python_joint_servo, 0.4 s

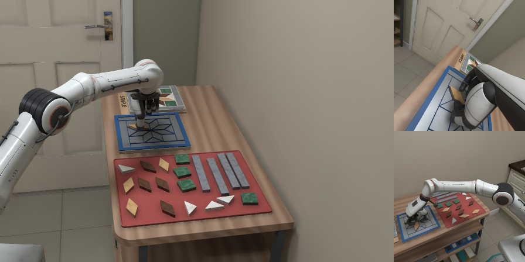R joints -57 45 55 13 64 -73, 399 706 41, 0 0 -100, -17 99 0, 17, tips 24 39 155, 24 94 157, 9 62 105, -14 57 93, -31 57 82. Torso joints 378. Base. Camera 548 -777 891, 4 86 -50, 100 -1 6
arm.servo_j([-0.987, 0.790, 0.963, 0.226, 1.113, -1.271])
arm.gripper.move(0.017)
arm.move_thumb(0.024, 0.039, 0.155)
arm.move_index(0.024, 0.094, 0.157)
arm.move_middle(0.009, 0.062, 0.105)
arm.move_ring(-0.014, 0.057, 0.093)
arm.move_little(-0.031, 0.057, 0.082)
torso.move(0.378)
base.move(0.000, 0.000, 0.000)

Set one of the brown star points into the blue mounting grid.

arm.servo_j([-0.925, 0.553, 1.334, 0.296, 0.906, -1.170])
arm.move_thumb(0.024, 0.040, 0.155)
arm.move_little(-0.031, 0.056, 0.084)
